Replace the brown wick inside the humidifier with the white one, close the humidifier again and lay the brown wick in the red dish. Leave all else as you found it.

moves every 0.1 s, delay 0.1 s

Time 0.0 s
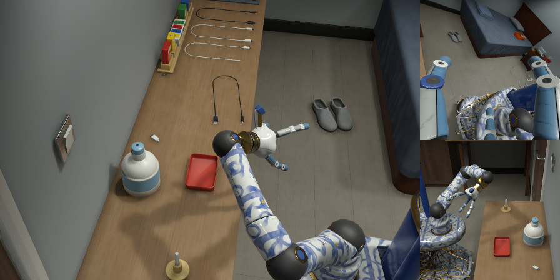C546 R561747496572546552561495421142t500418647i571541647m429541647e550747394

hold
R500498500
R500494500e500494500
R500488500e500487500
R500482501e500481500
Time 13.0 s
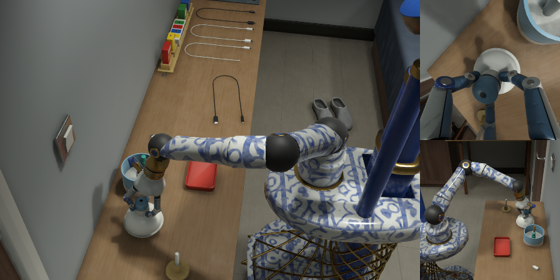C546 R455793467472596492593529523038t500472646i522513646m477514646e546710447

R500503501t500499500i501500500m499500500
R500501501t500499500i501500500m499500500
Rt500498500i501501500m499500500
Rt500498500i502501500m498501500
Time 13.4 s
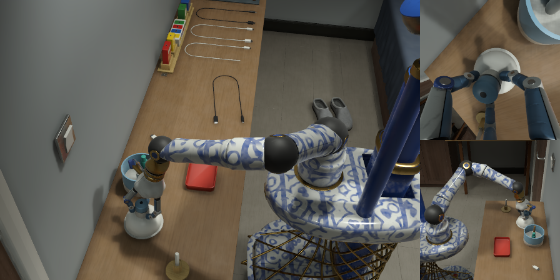C546 R455794468472596492593529523043t500469646i525514646m475515647e546710447

Rt500494500i506503500m494503500
Rt500492500i509505500m491505500
hold
hold
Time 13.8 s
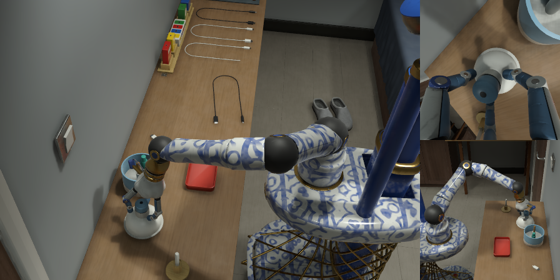C546 R455794468472596492593529523060t500462646i532519646m468519647e546710447

R500493500
R500484500
R500472500
R500462501t500502500i498499500m502498500
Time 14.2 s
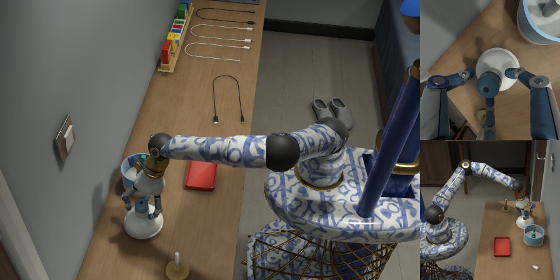C546 R455788468472596492593529523063t500461646i534519646m466520647e547707447

R499459509500502500500t500508500i493496500m507495500
R499464519500504501500t500512500i490494500m510494500
R497478533500507501500t500512500i490494500m511494500
R496491544500509502500t500501500i498499500m503499500
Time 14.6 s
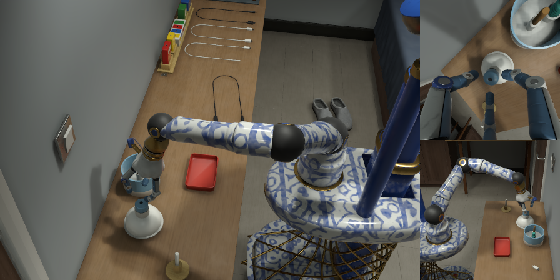C546 R454774475471595493594530518041t500472646i525514646m475514647e548702451

R495499550500511502500t500506498i491495497m509495497
R496500550500511502500t500504500i497498500m504498500
R496500548501511502500t500504499i495497499m505497498
R496500545501510502500t500509497i489494496m511493495
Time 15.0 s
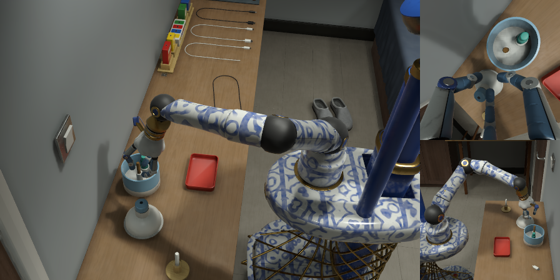C546 R453773496467594498594533503030t500477646i520511646m481511646e543702456

R497500534501507502500t500500501i499500500m501500500
R498500522501504501500t500504499i495497498m505497498
R499500511500502501500t500496502i506503503m494504503
hold
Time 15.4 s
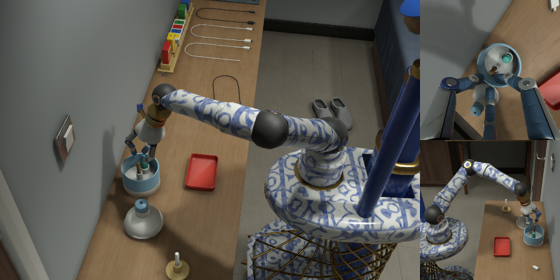C546 R452773506465594501594535497020t500480645i515509644m486508644e540702460

hold
hold
R499503499500503500500t500501500i498499500m501499500
R498507499499505500500t500505498i493496497m506496498
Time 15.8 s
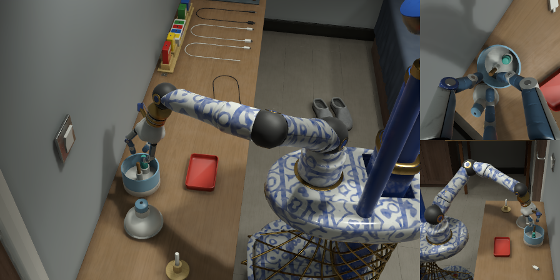C546 R452774507465594501594535495029t500477646i519511646m481511646e540702460

R495513498497509500500t500501500i499500500m500499500
R494519499496511500500t500504499i495497498m504497498
R495523499496509500500t500499501i502502501m498501501
R497523499498505500500t500501500i498499500m502499500
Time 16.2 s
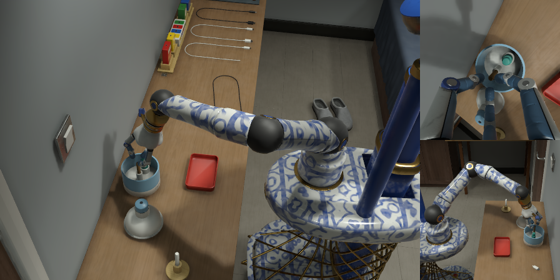C546 R449781506466594501592534481021t500481646i515509645m484509645e537707459

R499519499499502500500t500500501i501501502m499501502
R500513500t500503501i498499501m502499501
R500507500t500504501i497498501m503499501
Rt500505500i496497500m504498500
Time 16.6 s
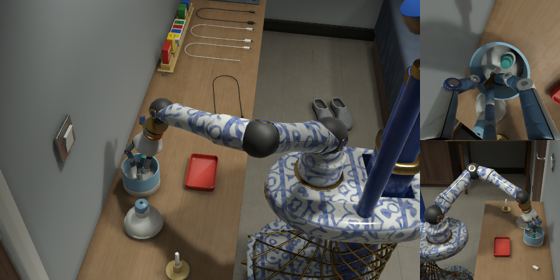C546 R449787506466594501592534479017t500484647i514508647m486508647e535709459

Rt500506500i496497500m504498500
Rt500505500i495497500m505497500
Rt500505500i495497500
Rt500503498i497498498m503498498
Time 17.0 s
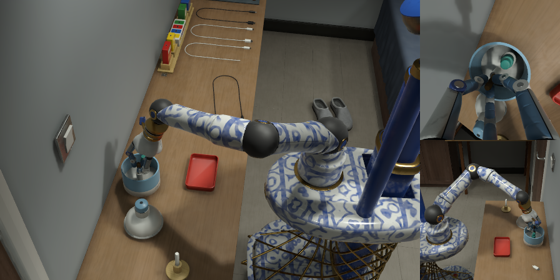C546 R449787506466594501592534479009t500488648i511506648m488507648e535709459

R500499500t500507496i492496495m508496495
R500494500t500510494i487493491m513493491
R500487500t500511494i486492491m514492491
R500475500
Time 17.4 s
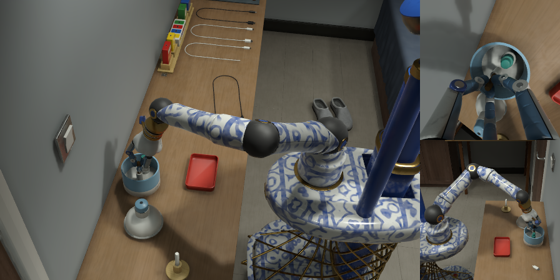C546 R449784506466594501592534479007t500489646i510505646m489506646e536708459

R500465500t500510495i487493492m513493492
R500459500
R500461500
R500470500
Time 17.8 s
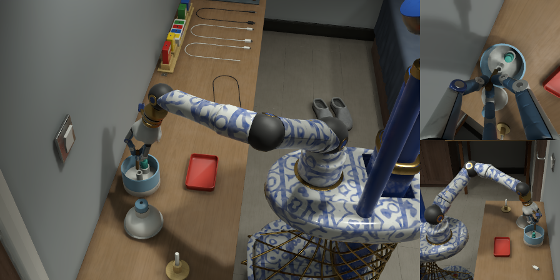C546 R449767506465594501592534479007t500489646i510505646m489506646e539703460

R500481500
R500491500
hold
hold
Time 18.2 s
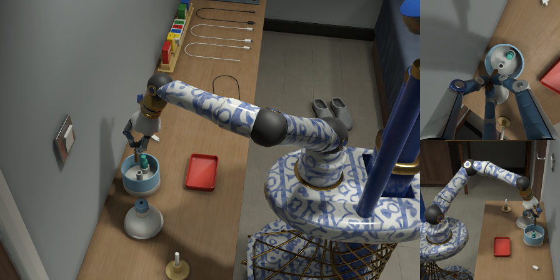C546 R449764506466594501592534479007t500489646i510505646m489506646e539701461

hold
R505500502500496501500
R511501503500492503500
R518501505499487504500
R522501506499483505500e517475511
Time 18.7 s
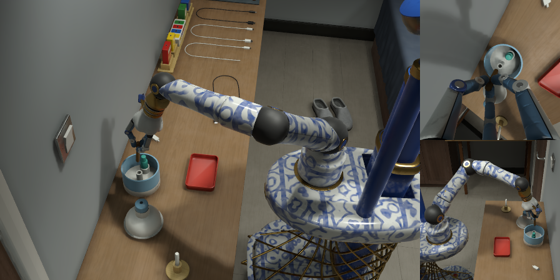C546 R452765506463593498592537486007t500489646i510505646m489506646e543697462

R524501507499481505500
R524501506499481505500
R524501507499481505500
R524502507498481505500
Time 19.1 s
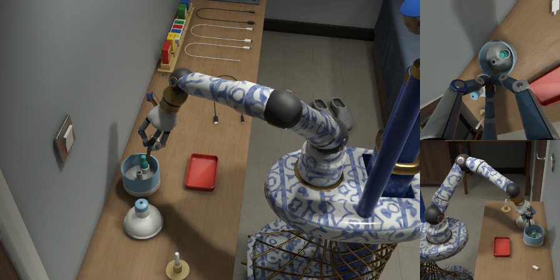C546 R463765509457589484588545514007t500489646i510506646m489506646e550687468

R524502507498481504500
R523502507499481504500
R523502507499481505500
R523501507499481505500
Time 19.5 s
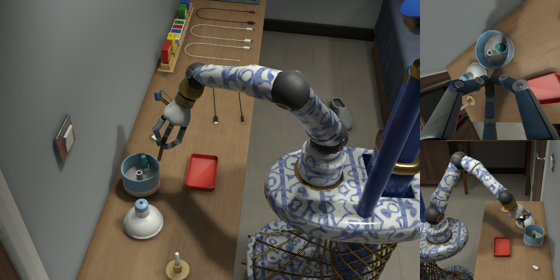C546 R473766511457586471578551536007t500489646i510506646m489506646e554680477

R523501507499481505500
R524502506498481505500
R524503507498481504500
R524505507499481504500
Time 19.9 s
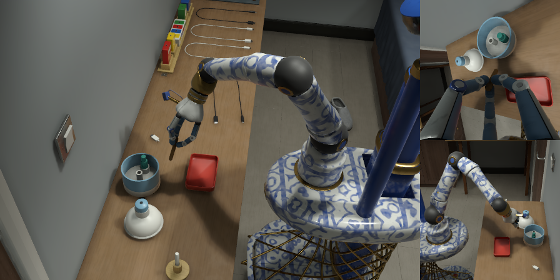C546 R483767513460582458561557554007t500489646i510506646m489506646e555677485

R524512507499481505500
R524520506499482504500
R520531505499488503500e475515505
R515538502499494501500e467524495
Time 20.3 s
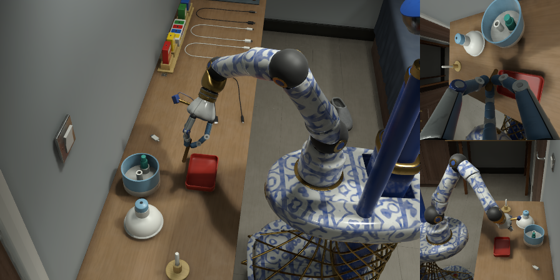C546 R493775516466579449543561566007t500489646i510506646m489506646e549680490

R509534501e469525490
R505524501e479518494
R504513500e491509498
R502504500e498503499
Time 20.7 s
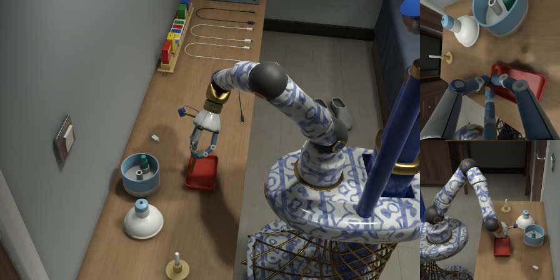C546 R496786515467579448542562566007t500490646i510506646m489506646e539687488

hold
hold
R500507500
R500515501e486513497
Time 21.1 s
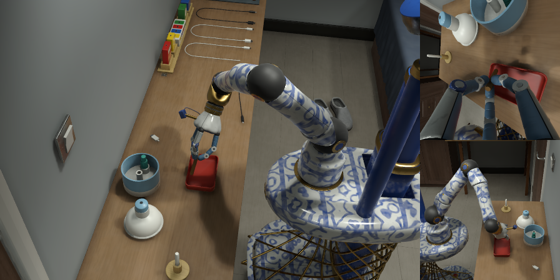C546 R496786516467579448542562567007t500490646i510506646m489506646e539688487

R501521503e479522495
R503524505e479523499
R505521510e480523502
R508517514e481523504
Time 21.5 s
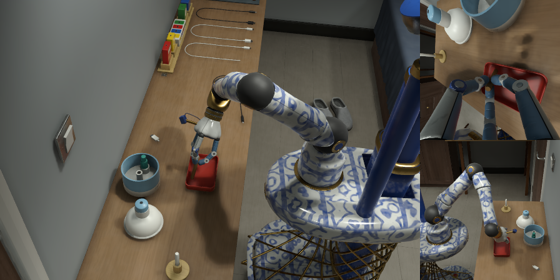C546 R497795517468579448542562567007t500490646i510506646m489506646e530697487

R508515516e483521507
R508517515m514495493e483523507
R506515512e485522505
R504512508t500506498i489494494m511495495e489517502
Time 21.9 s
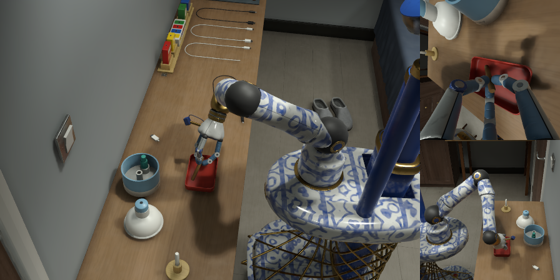C546 R500802524467579448542562566007t500492645i510507647m489507646e523706490

R502508504t500501500i496497498m504497498e493511501
R501505502t500498500i499500499m500499499
Rt500497500i500500499m499500499
Rt500496501i500500499m499500499
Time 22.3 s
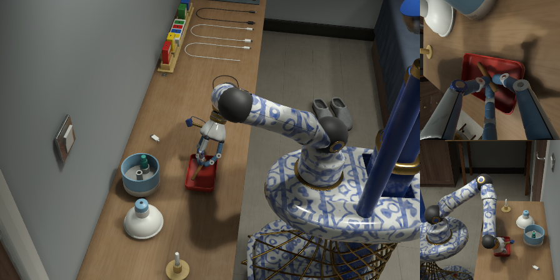C546 R501804525467579448542562566009t500491645i512507647m488507647e521709490

Rt500496500i501501499m498501499
Rt500493501i504503500m495503500
Rt500493501i505503500
Rm497502501
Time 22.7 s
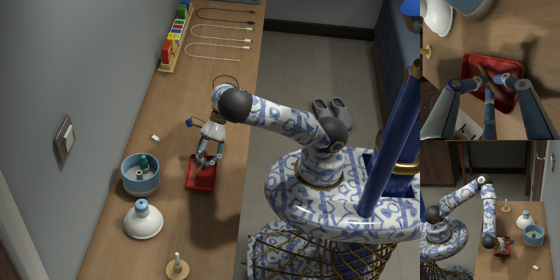C546 R501804525467579448542562567020t500483646i516509647m483509646e521709490

Ri502501500
R500499500t500497500i502501500m499501500
R500493500m499501500
R500485500
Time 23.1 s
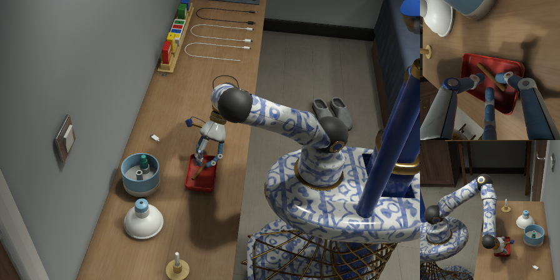C546 R501804525467579448542561567025t500480646i518511647m482510646e522709490

R500471499m499501500
R500461497
R498460484502503497500
R495467470504507495500
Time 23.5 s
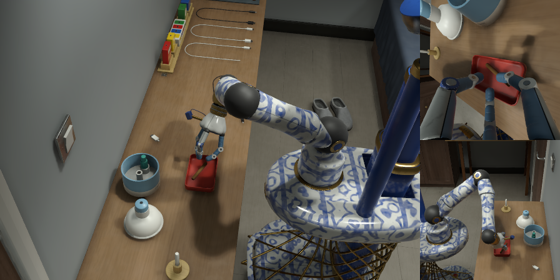C546 R500789523467580450544560567028t500478646i519511647m481511647e530699484

R493479456505509493500e538486444
R491489450506511492500e539497440
R490495446506512491500e541503440
R491496446506512491500e541508446
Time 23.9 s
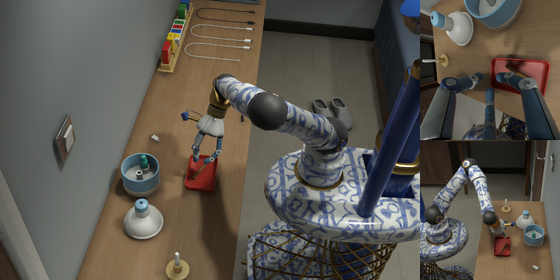C546 R497783503470587461561549563028t500478646i519511647m481511647e546696459

R491496447506511491500e541513451
R491496447506511492500e540516457
R491496447506512492500e536519463
R491496447506512492500e531520469
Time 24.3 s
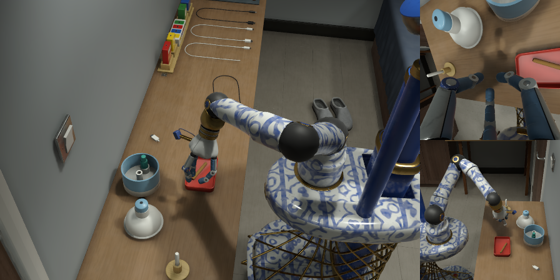C546 R493782482476594474576535555028t500478646i519511647m481511647e562702441

R490496447507512491500e525521474
R490496447506512491500e518522479
R490496447506512491500
R491497447506512492500
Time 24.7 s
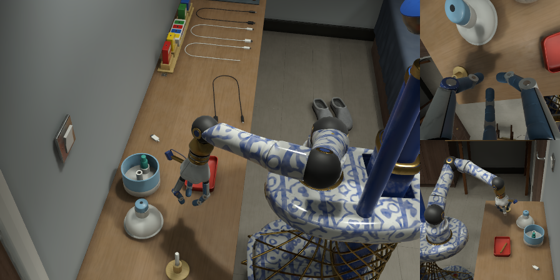C546 R489780462484598486587521545028t500478646i519511647m481511647e571712432

R491498447505512492500
R491499447504511493500
R490500449504509493500
R491502452504508494500
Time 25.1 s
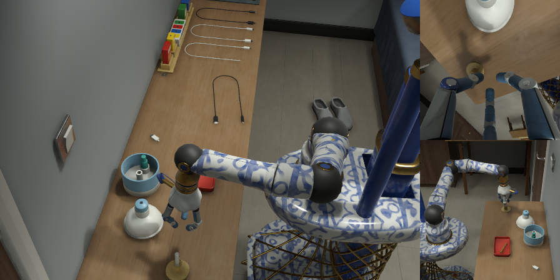C546 R485780440494600496595507532028t500478646i519511647m481511647e569719429

R493502463502506496500
R495501475501504497500
R498500488
R498500496499501500500
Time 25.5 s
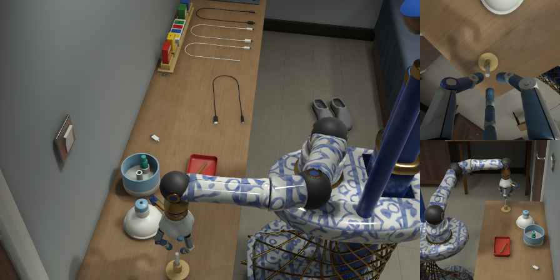C546 R483780426500600501597499525028t500478646i519511647m481511647e564722429

hold
hold
R500506501
R501513502t500503499i495497498m505497498e501510496
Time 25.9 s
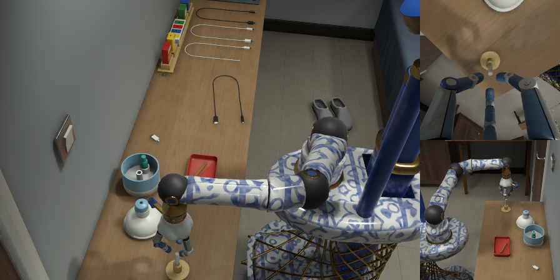C546 R482781426500600500597500524028t500478646i519511647m481511647e564723429

R500521502t500499500i500499500m501500500e501509497
R500525501t500503499i496498498m504498498e500502499
R500522500t500501501i500500501m500500501
R501516500t500503501i497499501m502498501
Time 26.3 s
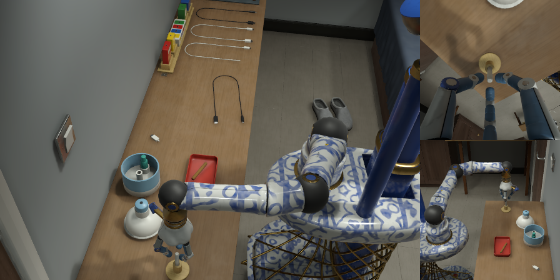C546 R483789426500600500597500524022t500480646i516509645m484509645e564725428

R501509500t500503501i498499501m502499501
R500503500t500505500i496498500m504498500
Rt500505500i496497500m504498500
Rt500505500i496497500m504498500
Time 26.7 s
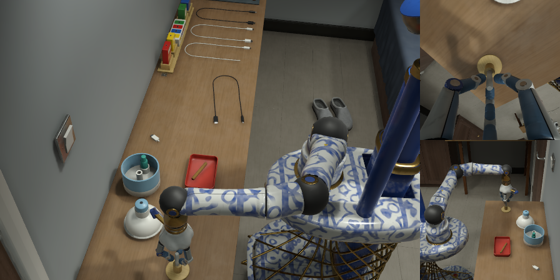C546 R483793426500600500597500524015t500485647i513508647m486508646e564726428

Rt500505500i496497500m504498500
Rt500505500i495497500m504497500
R500499500t500503498i496498498m504498498
R500494500t500507496i491495494m509495494
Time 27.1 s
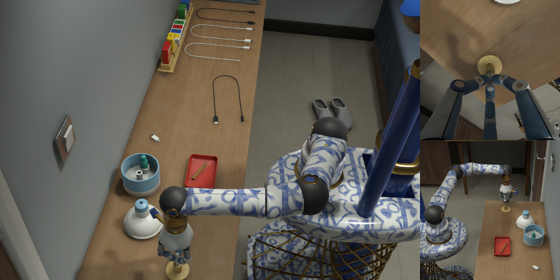C546 R483793426500600500597500524009t500488648i510506648m489507648e564726428

R500488500t500511493i486492490m514492490
R500476501
R500467501m513493493
R500462500
